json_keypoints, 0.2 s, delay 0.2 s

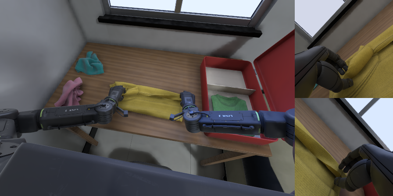R 500 -105 26, 45 0 -89, 89 11 45, 18, tips 13 23 104, 18 53 105, 3 54 105, -11 54 102, -23 55 92. L 472 206 35, 45 0 -90, -90 0 -45, 17, tips 12 -24 105, 18 -54 105, 3 -54 105, -11 -53 102, -23 -54 92. Base. Head 10 58. Camera 121 13 611, 52 9 -85, 17 -98 0
{"right": {"points": [446.0, -106.0, 132.9, 482.7, -107.5, 17.1, 516.8, -103.4, 34.2], "thumb": [12.7, 22.9, 104.4], "index": [17.8, 53.4, 105.2], "middle": [3.3, 54.4, 105.1], "ring": [-10.6, 54.3, 102.4], "little": [-23.2, 54.8, 91.8]}, "left": {"points": [418.2, 205.3, 142.4, 455.2, 205.8, 26.7, 488.1, 205.8, 43.2], "thumb": [12.3, -24.3, 104.7], "index": [17.6, -53.6, 105.3], "middle": [3.4, -53.9, 105.4], "ring": [-10.5, -53.3, 102.1], "little": [-23.1, -53.6, 91.9]}, "base": [0.0, 0.0, 0.000], "head": [0.174, 1.013]}

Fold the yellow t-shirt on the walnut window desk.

{"right": {"points": [439.9, -106.8, 147.8, 455.7, -110.0, 26.5, 500.4, -102.8, 41.6], "thumb": [12.7, 19.8, 104.4], "index": [17.8, 58.5, 105.4], "middle": [3.2, 58.7, 105.2], "ring": [-10.6, 59.3, 102.5], "little": [-23.2, 60.6, 91.8]}, "left": {"points": [412.3, 206.6, 158.8, 429.0, 206.8, 37.7, 473.1, 206.4, 52.7], "thumb": [12.3, -20.7, 104.5], "index": [17.5, -57.5, 105.2], "middle": [3.4, -57.8, 105.3], "ring": [-10.5, -58.1, 102.1], "little": [-23.1, -60.2, 92.0]}, "base": [-0.2, 0.0, 0.000], "head": [0.172, 1.012]}
